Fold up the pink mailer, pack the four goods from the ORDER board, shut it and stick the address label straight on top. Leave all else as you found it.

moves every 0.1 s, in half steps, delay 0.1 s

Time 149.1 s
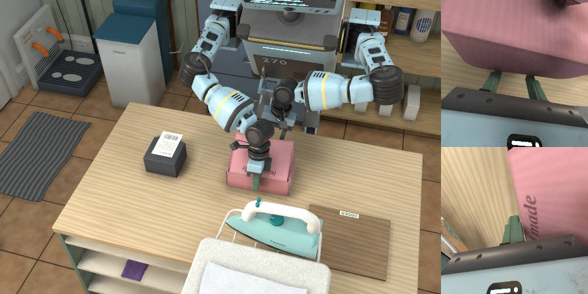C547 R518834510494597476524525594000e469761578 L532825553480597489405483526050e615751540

L490494465488496503500
L491494467489496504500
L491492472
hold
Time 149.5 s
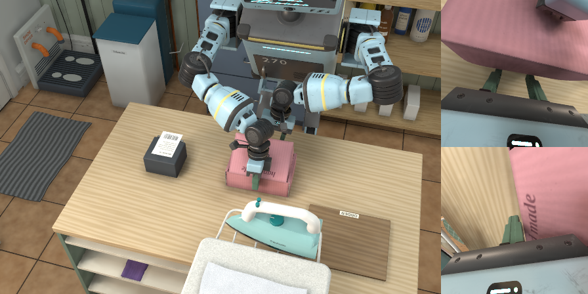C547 R518834509494597477525524594000e469761578 L531826549479596483404484525050e614751540

hold
hold
R503518503 L493492481491500505500
R502524501495500502500 L491492481489502506500
R499532497 L491492481489502506500
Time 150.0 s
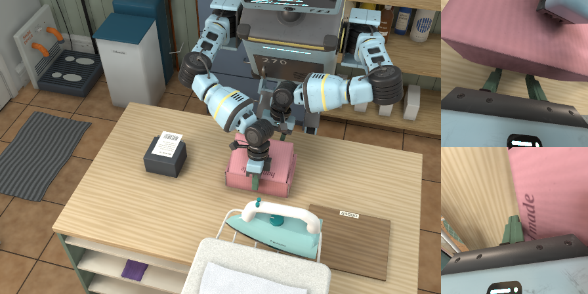C547 R517834509494597477525524594000e469761577 L531826548479596482404484524050e614751540

R497538497497502503500 L492492479489500506500
R495544496 L492492479490500507500
R495548496 L493490481489500506500
R495546496 L500484500483498508500e497478505
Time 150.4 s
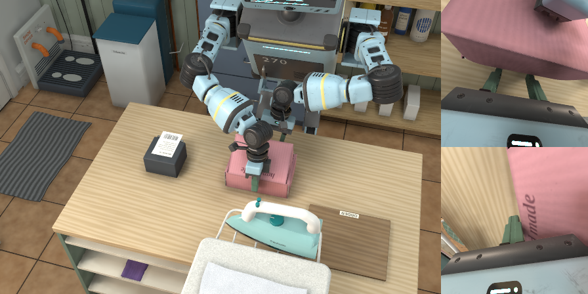C547 R517835508495598478527522594000e470763577 L531826548478595478405484526050e614751540

L503472517478496510500
L500444513474496508500
R496530498 L492424494473496505500
R496506498 L477436463480496495500
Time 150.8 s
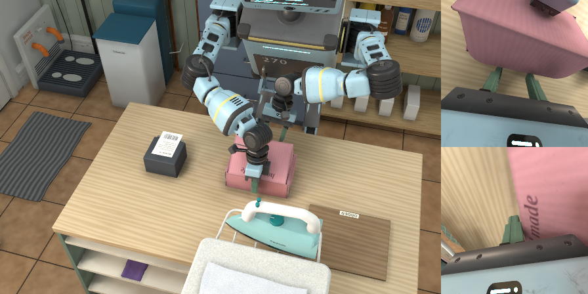C547 R517836508496598480527520594000e471764577 L532821552476591466405485528050e612745541

R496482498 L465466442487496485500
R495464502485498509500 L467494443490496484500
R492454503487492509500 L476510460492498488500
R482448501489480510500 L488524479494500493500
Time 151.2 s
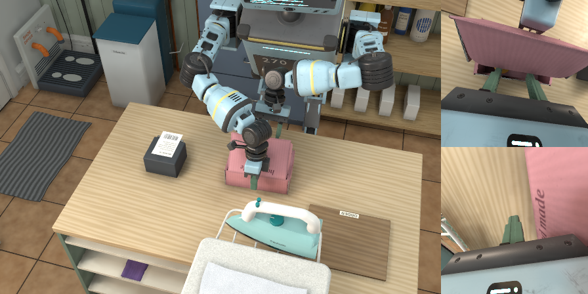C547 R516830508495598480525521595000e470760577 L527814543485589457404496527050e605740543

R475448497493468510500 L495532491
R470452497498464510500 L499534497
R469454501500464509500 L498532499e492510498
R469458505503466508500 L500530500
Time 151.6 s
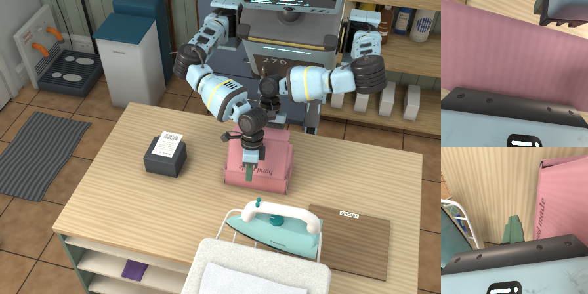C547 R511819508493597475503525597000e465754580 L526820540487588455404500527050e601743543

R467466509505466509500 L500524500
R466472513506464507500 L500522500
R465478519508464506500 L500518500
R463482523508466506500 L500512500
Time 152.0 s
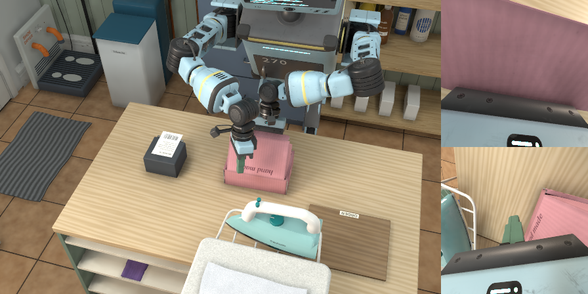C547 R503811510494597477473521594000e457750584 L526826541488588455404500527050e599746542

R464486525508466506500e471486520
R464488525511466505500
R467488524509468504500
R478492514505480503500
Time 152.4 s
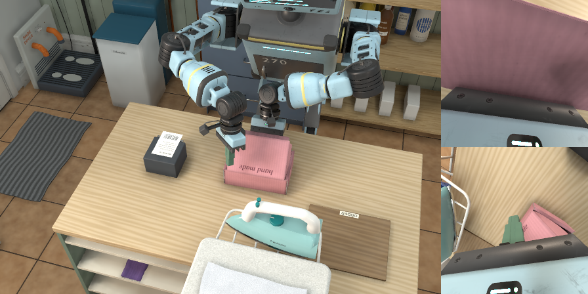C547 R495807515495598482449513585000e451748589 L526827541487588455404500527050e599746542

hold
hold
hold
hold
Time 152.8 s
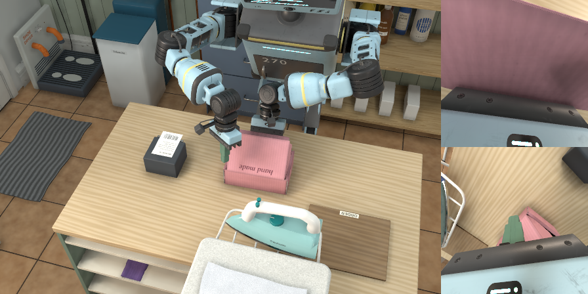C547 R493806517496598483444512582000e450748589 L526827541487588455404500527050e599746542

hold
R500502500
hold
R501502498
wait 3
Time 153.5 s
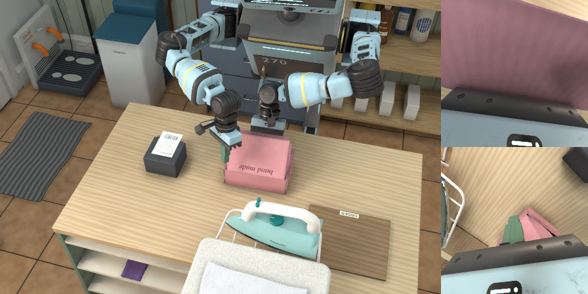C547 R493807516496598483444512582000e450748589 L526827541487588455404500527050e599746542

L500506500
L500510500
hold
hold
hold
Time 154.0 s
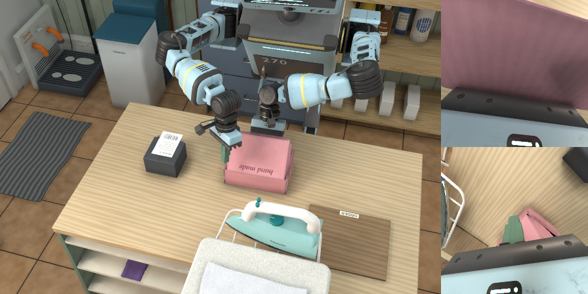C547 R493807516496598483444512582000e450748589 L526828541487588455404500527050e599747542

R512504492496512498500
R525508485493526497500
R530512483492532494500
R528512482492534494500
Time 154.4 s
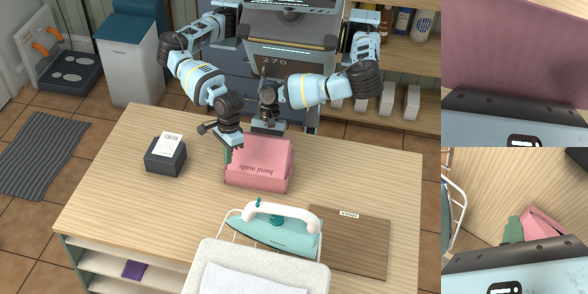C547 R496808515495598481452514586000e452748588 L526828541487588455404500527050e599747542

R528512482492532494500
R526514486491532496500
R527518488494532495500
R528518491494532493500
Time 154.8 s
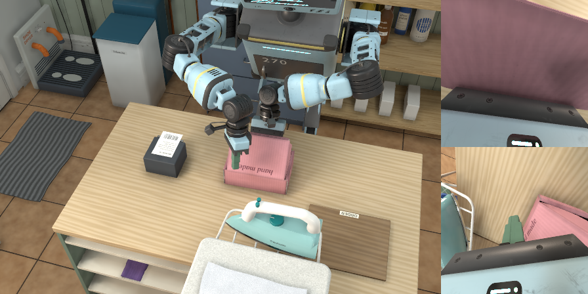C547 R503811511494597476478522595000e458750584 L526828541487588455404500527050e599747542

R528520493497534492500
R526524496497534492500
R525528498497532492500
R524526500497530492500
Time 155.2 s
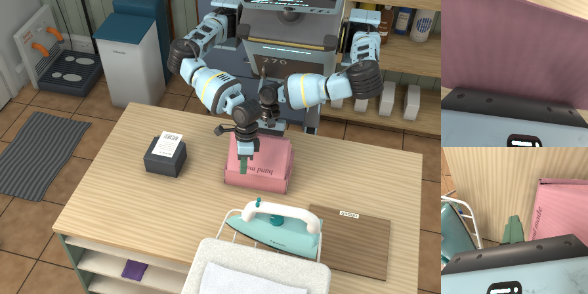C547 R508815510493597475501525597000e461751582 L526828541487588455404500527050e599747542

R523524502497528492500e514504493
R522524506499524493500 L500500500
R522524510 L503492508504498500500
R520528514500504500500 L507484519511496501500
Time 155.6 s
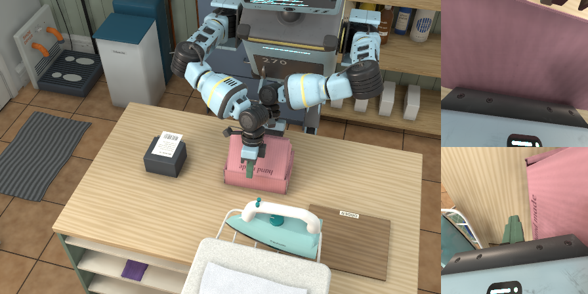C547 R513820511493597475523526594000e464753581 L526828541487588455404500527050e599747542

R515530511 L509482528518498499500
R507532508 L510486531523500497500
R503540503 L508492526525500498500
R501546498 L506496520524498500500
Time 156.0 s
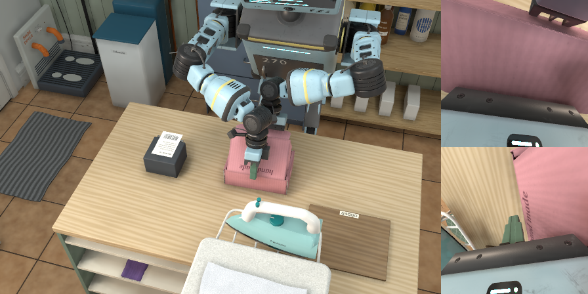C547 R516825513494597476525525594000e465755580 L528825547489593465404499526050e602746542

R500550496 L503498512519498502500
R500548496 L503498503514498502500
R499548497 L499500493
R499550497 L497502483
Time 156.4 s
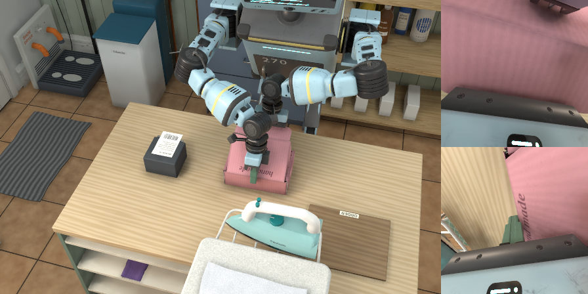C547 R516830512494597477525524594000e466759579 L529824552490597476403497526050e604747541

R500548500
R501546503 L497502483
R500544504
hold
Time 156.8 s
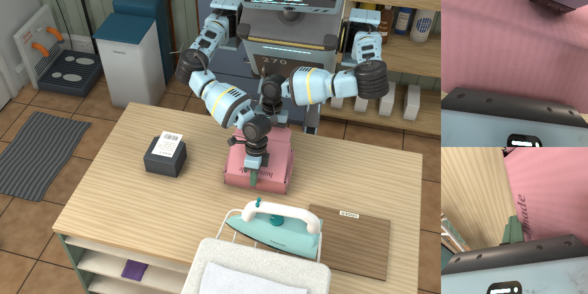C547 R516831511494597477525523594000e467760578 L529824551490597476403497526050e604747541

hold
L501500503503500503500
L505500518
L508498526504498502500
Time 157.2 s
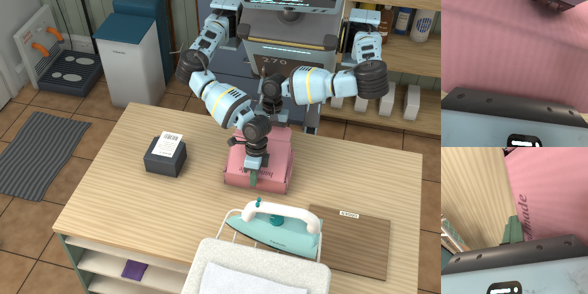C547 R516831511494597478525523594000e467760578 L529824553490596475404497526050e604747541

L509496528504500500500
L508490530512500499500e504492502
L509482533519500498500e513492500
L511476534525500498500e521500497
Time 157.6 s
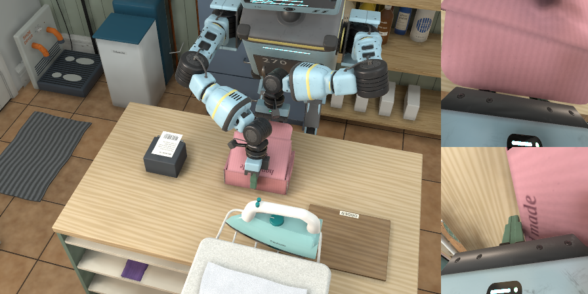C547 R516835512494597477525524594000e467761578 L531823560491597480403496526050e604746542

L510476531525500498500e521502497
L506484520518500499500
L502494510509502500500
L501498503
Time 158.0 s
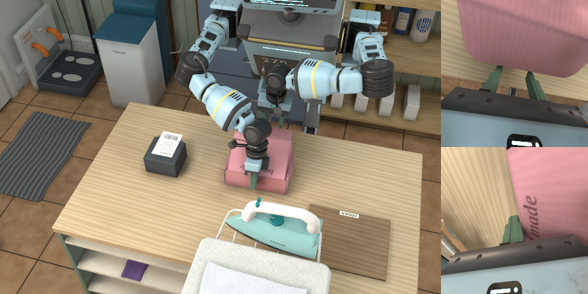C547 R516835512494597476525525594000e467761578 L533818565491599494404493526050e607746541

hold
hold
L498502490
L496504480
R499502502 L495512478
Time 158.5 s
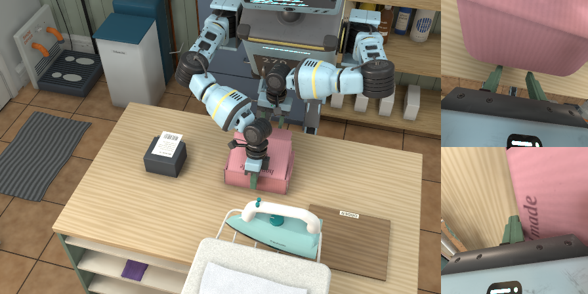C547 R516835512493597476525525593000e467761578 L533818564491599495404493526050e608746541

R502500501 L496520480
R502498501 L494522480495498502500
R504498502 L495522478492498503500
R501500503 L494516475489498504500
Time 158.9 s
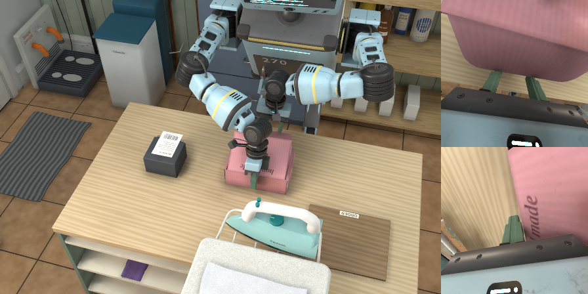C547 R516835512493597476525525594000e467761578 L532822560491599494404493526050e608749540

L491510472488498503500
L491504467488498503500
R500504500 L489500466487498505500
L491496467487498505500
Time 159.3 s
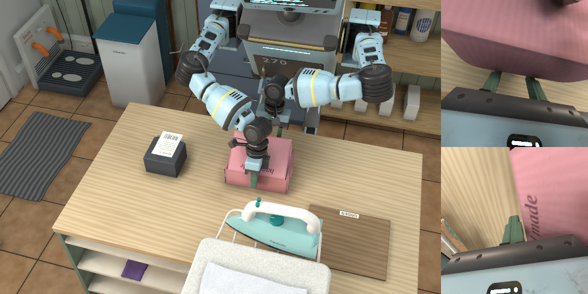C547 R516834512494597476525525594000e467761578 L531825555490599486404493526050e607750540

L493494472488498503500
L495496482
R501510503
hold
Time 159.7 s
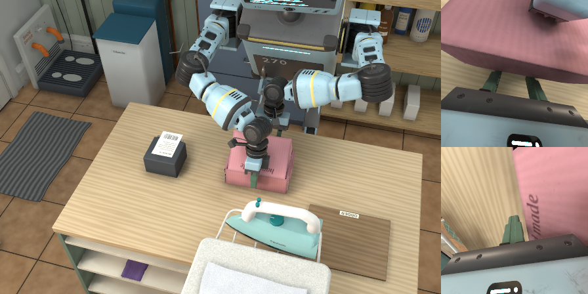C547 R516834512494597477525524594000e467761578 L529825550488597479404494526050e606749541

hold
L499486497
L499478497498498499500
L498474495
